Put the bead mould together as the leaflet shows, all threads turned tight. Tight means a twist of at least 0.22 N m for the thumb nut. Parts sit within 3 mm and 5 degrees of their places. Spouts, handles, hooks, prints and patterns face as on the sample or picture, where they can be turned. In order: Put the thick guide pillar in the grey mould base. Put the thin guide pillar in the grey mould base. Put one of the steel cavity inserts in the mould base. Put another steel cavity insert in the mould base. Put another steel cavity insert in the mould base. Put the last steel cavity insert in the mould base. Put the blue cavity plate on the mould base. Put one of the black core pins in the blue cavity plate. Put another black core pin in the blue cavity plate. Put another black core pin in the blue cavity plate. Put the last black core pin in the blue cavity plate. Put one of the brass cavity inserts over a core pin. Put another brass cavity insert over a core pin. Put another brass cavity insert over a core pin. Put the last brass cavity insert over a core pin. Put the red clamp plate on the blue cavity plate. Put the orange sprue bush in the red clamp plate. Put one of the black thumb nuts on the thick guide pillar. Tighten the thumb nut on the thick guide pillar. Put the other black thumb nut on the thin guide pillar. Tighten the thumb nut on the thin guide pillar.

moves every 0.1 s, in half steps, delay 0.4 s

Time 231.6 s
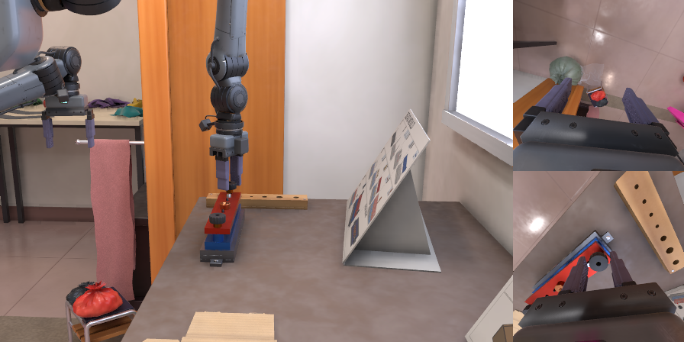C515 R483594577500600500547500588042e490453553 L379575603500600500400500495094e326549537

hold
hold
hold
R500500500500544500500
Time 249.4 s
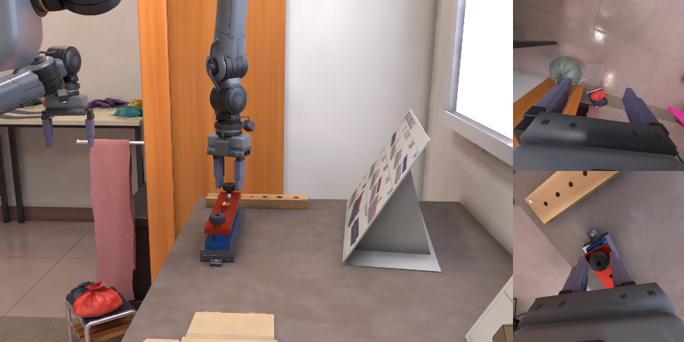C515 R483595577500600500598500482041e489454553 L379575603500600500400500495094e326549537

R500500500500398500500e500500500
R500500500500398500500e500500500
R500500500500402500460e499498502
R500500500500434500500
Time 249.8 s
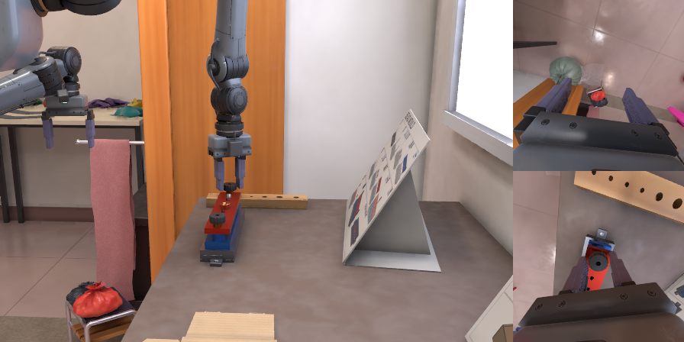C515 R483595577499600500588500548041e490454553 L379575603500600500400500495094e326549537

R500500500500466500500
hold
hold
hold
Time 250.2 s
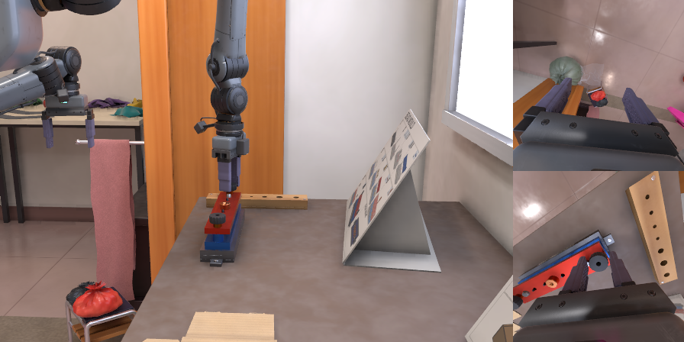C515 R483595577499600500530500596041e489454553 L379575603500600500400500495094e326549537

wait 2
R500500500500546500500
R500500500500592500500
R500500500500606500500
R500500500500606500500
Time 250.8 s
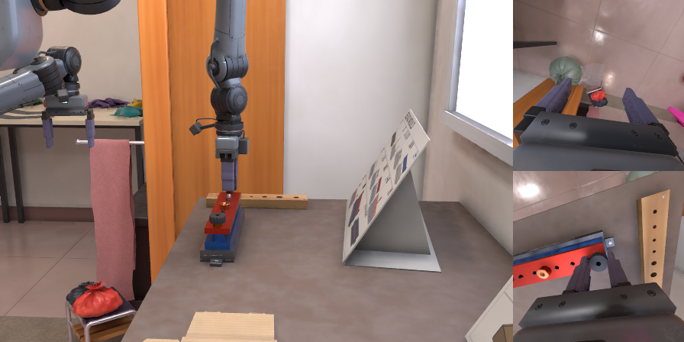C515 R483595577500600500515500599033e488453554 L379575603500600500400500495094e326549537

R500500500500608500500
R500500500500608500500
R500500500500608500500
R500500500500608500500
